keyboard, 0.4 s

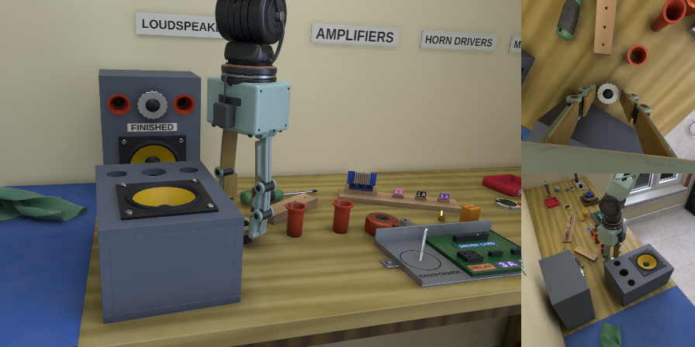R -15 321 736, 0 100 0, 71 0 -70, 63. Camera 369, 2 31 95, 100 -5 0

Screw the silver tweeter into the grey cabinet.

> r6 x12
